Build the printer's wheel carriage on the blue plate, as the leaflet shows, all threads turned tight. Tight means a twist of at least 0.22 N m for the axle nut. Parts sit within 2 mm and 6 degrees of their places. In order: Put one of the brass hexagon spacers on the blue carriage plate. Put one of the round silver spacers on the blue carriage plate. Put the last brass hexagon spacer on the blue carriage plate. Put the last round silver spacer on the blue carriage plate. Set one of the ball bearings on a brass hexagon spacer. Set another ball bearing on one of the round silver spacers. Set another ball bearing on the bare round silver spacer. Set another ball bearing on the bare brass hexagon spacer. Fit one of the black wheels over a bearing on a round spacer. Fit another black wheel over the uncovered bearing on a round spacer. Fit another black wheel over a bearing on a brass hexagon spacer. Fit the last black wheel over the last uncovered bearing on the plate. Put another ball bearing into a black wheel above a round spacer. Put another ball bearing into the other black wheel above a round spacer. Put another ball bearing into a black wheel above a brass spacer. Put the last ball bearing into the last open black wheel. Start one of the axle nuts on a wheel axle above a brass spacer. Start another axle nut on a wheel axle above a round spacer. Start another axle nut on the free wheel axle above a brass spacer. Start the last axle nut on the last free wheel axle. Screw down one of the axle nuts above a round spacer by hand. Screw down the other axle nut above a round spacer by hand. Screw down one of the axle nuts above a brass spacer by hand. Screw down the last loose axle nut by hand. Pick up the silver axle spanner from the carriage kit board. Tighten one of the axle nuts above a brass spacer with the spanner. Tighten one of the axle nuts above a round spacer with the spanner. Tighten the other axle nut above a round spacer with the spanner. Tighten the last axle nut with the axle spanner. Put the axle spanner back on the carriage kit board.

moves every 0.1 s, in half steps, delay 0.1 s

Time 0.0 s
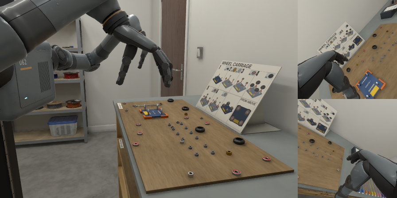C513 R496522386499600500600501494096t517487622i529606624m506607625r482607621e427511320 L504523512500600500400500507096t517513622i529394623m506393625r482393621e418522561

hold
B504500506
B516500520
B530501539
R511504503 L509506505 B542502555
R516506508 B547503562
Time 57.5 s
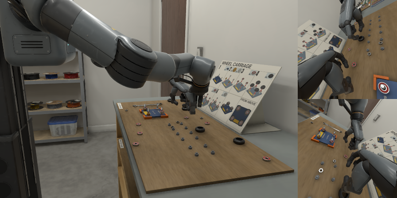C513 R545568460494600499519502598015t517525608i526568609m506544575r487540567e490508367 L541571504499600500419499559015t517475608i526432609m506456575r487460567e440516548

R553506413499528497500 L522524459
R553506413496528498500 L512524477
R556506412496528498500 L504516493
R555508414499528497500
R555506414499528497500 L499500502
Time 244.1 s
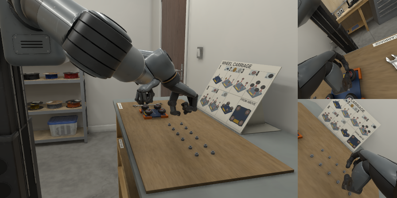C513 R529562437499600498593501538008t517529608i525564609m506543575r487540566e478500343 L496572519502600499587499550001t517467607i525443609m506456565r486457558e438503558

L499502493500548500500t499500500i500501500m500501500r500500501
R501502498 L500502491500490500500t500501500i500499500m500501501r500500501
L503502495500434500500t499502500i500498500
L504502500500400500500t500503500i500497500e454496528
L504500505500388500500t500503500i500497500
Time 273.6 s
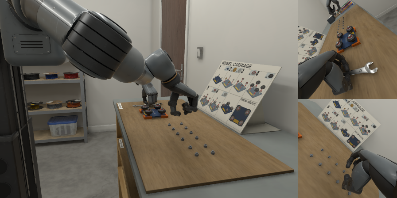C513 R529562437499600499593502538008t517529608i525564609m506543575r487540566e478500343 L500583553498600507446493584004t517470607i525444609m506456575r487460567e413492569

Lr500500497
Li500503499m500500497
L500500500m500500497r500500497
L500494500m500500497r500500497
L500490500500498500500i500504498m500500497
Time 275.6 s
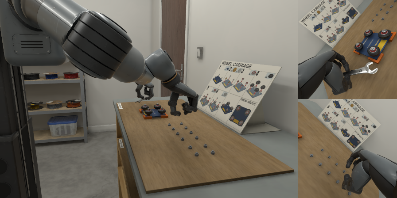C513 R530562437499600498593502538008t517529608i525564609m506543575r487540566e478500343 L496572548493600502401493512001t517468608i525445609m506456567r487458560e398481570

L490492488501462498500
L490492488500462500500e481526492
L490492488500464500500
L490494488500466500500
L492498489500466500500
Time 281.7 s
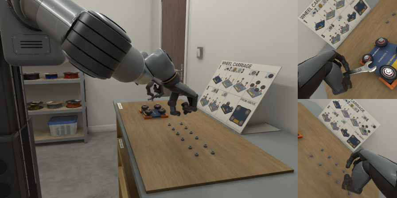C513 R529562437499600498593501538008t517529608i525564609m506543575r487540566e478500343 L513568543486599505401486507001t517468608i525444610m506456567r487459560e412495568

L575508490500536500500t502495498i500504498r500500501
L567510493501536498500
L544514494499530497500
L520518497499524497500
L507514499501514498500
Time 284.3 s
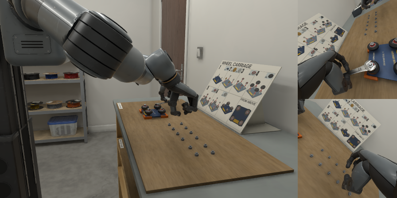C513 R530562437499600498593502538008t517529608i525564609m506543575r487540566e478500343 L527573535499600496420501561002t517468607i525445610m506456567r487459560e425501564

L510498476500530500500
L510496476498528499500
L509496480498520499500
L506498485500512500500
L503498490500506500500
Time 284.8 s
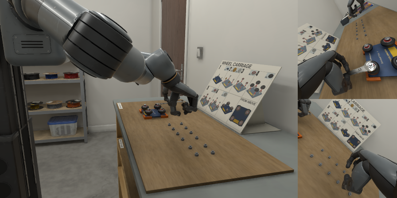C513 R529562437499600498593502538008t517529608i525564609m506543575r487540566e478500343 L530573530498600496438502579002t517469607i525446610m506456567r487459560e433503560

hold
hold
L499498502500494500500
L496498507500488500500
L496498507
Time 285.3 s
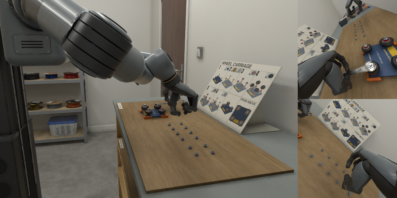C513 R529562437499600498593502538008t517529608i525564609m506543575r487540566e478500343 L530573530498600496438502578002t517469607i525445610m506456567r487459560e432503561

L497498505500496500500
L502498505
L506500506
L508498506
L508498506
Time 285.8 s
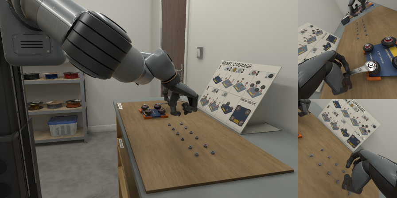C513 R529562437499600498593502537008t517529608i525564609m506543575r487540566e478500342 L530573532498600496435502576002t517469607i525445610m506456567r487459560e432503561

L510498507
L511500508
L512500511
L512496511
L509482505
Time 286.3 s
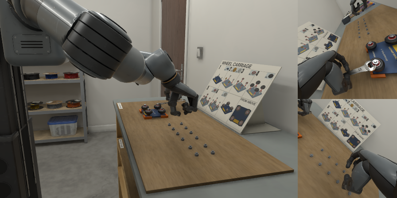C513 R530562437499600498593502538008t517529608i525564609m506543575r487540566e478500343 L533573534498600496435502576002t517469607i525445610m506456567r487459560e435503559

L505470491500502500500e503482506
L503468468501514498500
L507476445501528498500
L508486430500534500500
L511494429499536502500
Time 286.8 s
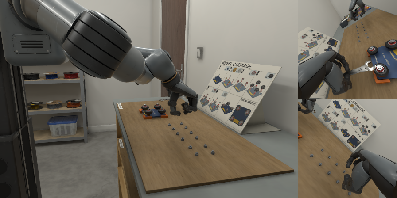C513 R529562437499600498593501538008t517529608i525564609m506543575r487540566e478500343 L535567529498600497444502583002t517469607i525445610m506456567r487459560e438501559

L509500428499538502500
L509502428500540500500
L508504430500538500500
L506506429500538500500
L508508430500538500500
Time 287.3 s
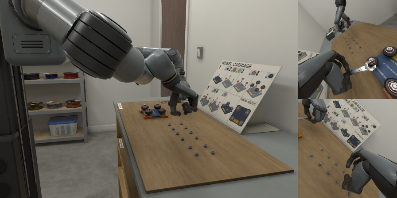C513 R529562437499600498593502538008t517529608i525564609m506543575r487540566e478500343 L538567508496600497479502598002t517469607i525445610m506456567r487459560e453504547

L508510434500538500500
L506518455500536500500
L502522479501532498500
L499516493501518498500
L500504500500506500500
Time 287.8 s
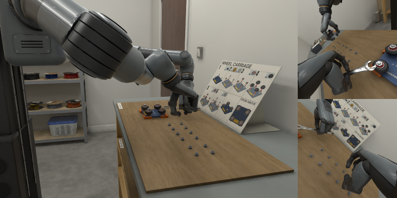C513 R530562437499600498593502538008t517529608i525564609m506543575r487540566e478500343 L539571496496600499509502600002t517469607i525445610m506456567r487459560e463505537

hold
hold
L496502503504496500500
L494504508507494499500
L490504506504494500500e491496518
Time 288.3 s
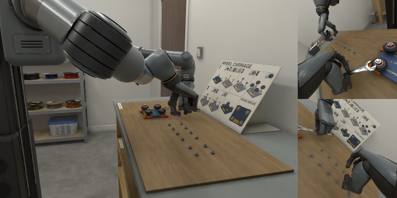C513 R530562437499600498593502538008t517529608i525564609m506543575r487540566e478500343 L539572496496600501511500599002t517469607i525445610m506456567r487459560e463505537

L488502505
L486498504500500500500
L487498502
L487500502
L487500500
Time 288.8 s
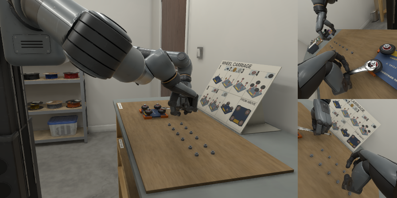C513 R529562437499600498593502538008t517529608i525564609m506543575r487540566e478500343 L536573497496600502509498600002t517468607i525445610m506456567r487459560e460504540

L488500501
L490498502500502500500t502495499i499505496
L492498494500512500500i500506496r500500499
L491500486500522500500t503494498i500507495m500500499r500499498
L490500481500528500500t503493498m500500498
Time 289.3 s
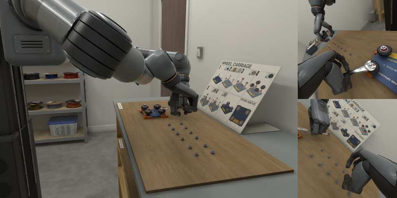C513 R530562437499600498593502538008t517529608i525564609m506543575r487540566e478500343 L534573497496600502513498599002t517468608i525445609m506456567r487459560e459505541

L488500480500528500500
L486498479500530500500m500499498r500499498
L485498481500530500500
L483498482500528500500
L483498482500528500500
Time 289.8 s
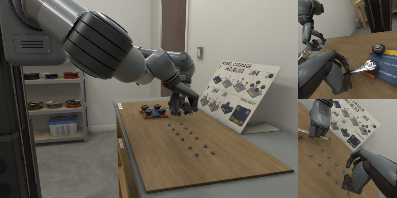C513 R530562437499600498593502538008t517529608i525564609m506543575r487540566e478500343 L532573492497600503538498592002t517468608i525445609m506455565r486457557e464504536

L485498485499522502500
L487496491499512502500
L490496493
L493498496500502500500
hold
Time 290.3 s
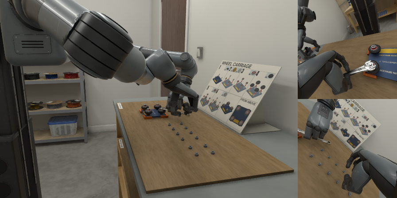C513 R530562437499600498593502538008t517529608i525564609m506543575r487540566e478500343 L529573490497600504553498585002t517469608i525445610m506455565r486457557e465504534

hold
L503498504500490500500
L509498509500482500500
L507498508498484499500
hold
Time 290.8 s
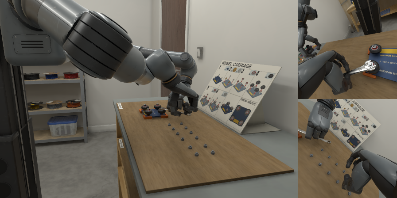C513 R530562437499600498593502538008t517529608i525564609m506543575r487540566e478500343 L530573491497600504548498588002t517468608i525445610m506455564r486457557e465504534

L504500500
L508500498
L510498494
L511498492500500500500
L515498490
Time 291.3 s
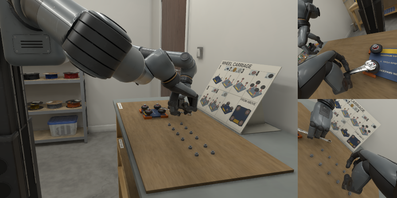C513 R529562437499600498593501538008t517529608i525564609m506543575r487540566e478500343 L531573491497600503545498589002t518468608i525445610m506455564r486457557e465504534

L520498488
L524498485
L522494484t499495498i499506495m500500499
L514482491t499496499m500501501r500501501
R501500498 L501470498
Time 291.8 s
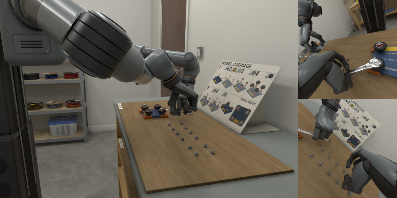C513 R529562437499600498593501538008t517529608i525564609m506543575r487540566e478500343 L535573489497600504545498589002t519468608i525444610m506455564r486457557e468503529

L481474506500490500500t500495498i499507495e478494545
R499500502 L461486513500480500500t500497499i500506496m500500501r500500501
L446500517500470500500
R498498504 L443508518499466502500t502495498i499507496
L456516515499468502500
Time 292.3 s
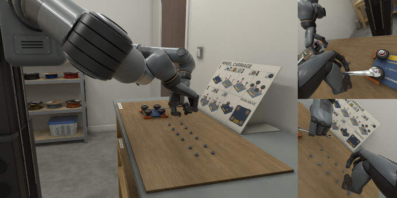C513 R530562436499600499593502537008t517529608i525564609m506543575r487540566e478500342 L529568490498600504533497594002t516468608i525445609m506456566r487458558e461503541

L470522509499474502500t505492498i500506496m500500499r500500499
L478518502499484502500t507495499i500504497
L484512496t506495499i500503498m500500501r500500501
hold
hold
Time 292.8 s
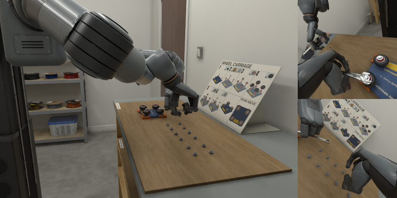C513 R530562437499600498593502538008t517529608i525564609m506543575r487540566e478500343 L524571492497600503515498599001t513468607i525446609m506456565r487458558e452506548

L496504500500506500500
L499504502501510498500
L502504501502516496500
L502506501503520495500
R498500499 L502506501503522495500
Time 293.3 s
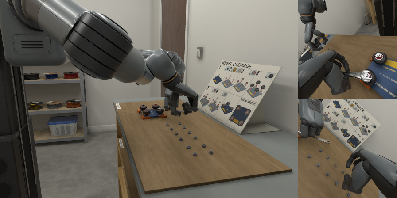C513 R530562437499600498593502538008t517529608i525564609m506543575r487540566e478500343 L524572493499600504524497597001t514468608i525445609m506456567r487458559e454506545

L502504501503522495500
L500502500503520495500t502495498m500500501r500501501
L498500499502518496500
L498500499
L499500502501504498500t500494498i500505497m500500499r500500499
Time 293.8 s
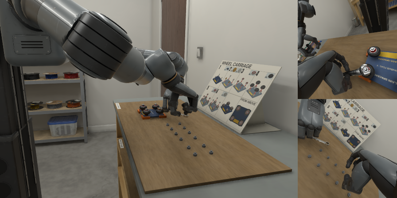C513 R529562437499600498593502538008t517529608i525564609m506543575r487540566e478500343 L525573493504600506541493591002t516468608i525445609m506456567r487459560e457505543

hold
Lt499493497i499506496m500500497r500499498
L500500500
L503500499500498500500
L504500497500496500500t500495497i500505497m500500499r500499498
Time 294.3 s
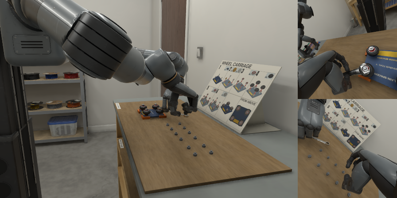C513 R529562437499600498593502538008t517529608i525564609m506543575r487540566e478500343 L525573493504600506541493591001t515468608i525445609m506456565r487458558e457505544

L505498498t501496498i500503498m500500501r500500499
L506498497m500500502r500501501
L509498496
L510498494
L511498492
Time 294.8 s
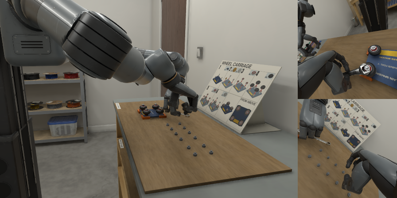C513 R529562437499600498593502538008t517529608i525564609m506543575r487540566e478500343 L526573492504600506540493592001t515468608i525445609m506456566r487458558e458505543

L514498491m500500501r500500501
L515498490
L514498491
hold
L503498499
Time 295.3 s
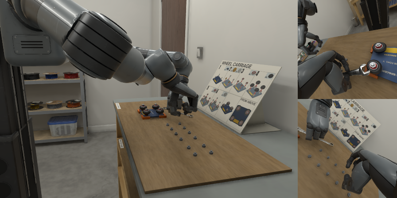C513 R529562437499600498593502538008t517529608i525564609m506543575r487540566e478500343 L530573490504600506540493591001t515468608i525445609m506456567r487458559e461505539

hold
hold
L500488500
L497478501500498500500
L478478507502486496500
L456484511506474494500e450492560
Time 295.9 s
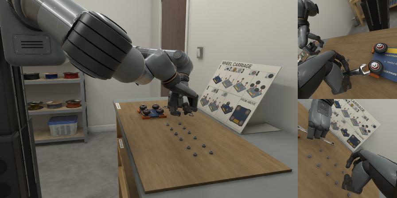C513 R530562437499600499593502538008t517529608i525564609m506543575r487540566e478500343 L530570490504600506538492592001t515468608i525445609m506456567r487458560e458504542

L442494515508468493500
L442504515506466492500
L457516509505466491500
L478520504504468493500
R503500499 L491514500502482496500
